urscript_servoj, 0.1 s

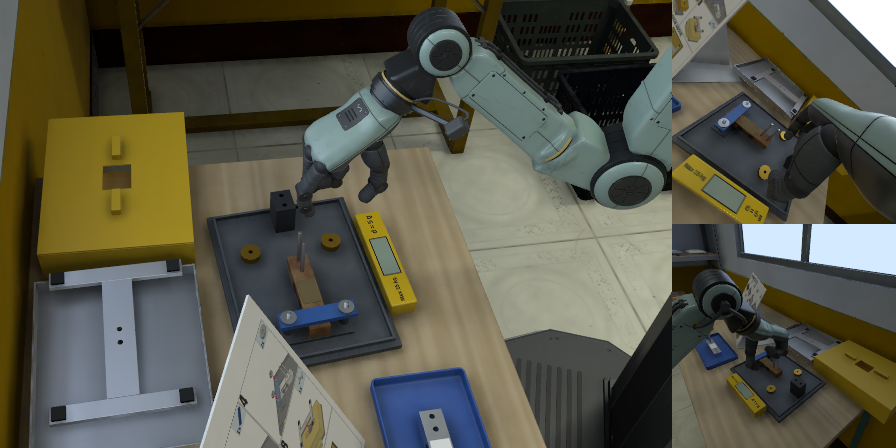R joints -9 5 123 14 -93 -18, 535 138 129, 0 0 -100, 84 54 0, 40, tips 20 16 142, 19 100 148, 8 52 90, -13 48 79. Torso joints 668. Base. Camera 444 925 951, 8 -67 -74, -98 -20 8
servoj([-0.1530, 0.0879, 2.1424, 0.2461, -1.6259, -0.3225])
rq_move(166)
set_thumb([0.020, 0.016, 0.142])
set_index([0.019, 0.100, 0.148])
set_middle([0.008, 0.052, 0.090])
set_ring([-0.013, 0.048, 0.079])
set_torso([0.668])
set_base([0.000, 0.000, 0.0000])

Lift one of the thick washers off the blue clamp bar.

servoj([-0.2343, 0.0815, 2.1641, 0.1903, -1.6243, -0.2428])
rq_move(184)
set_thumb([0.022, 0.022, 0.130])
set_index([0.022, 0.090, 0.132])
set_base([0.000, 0.000, 0.0003])
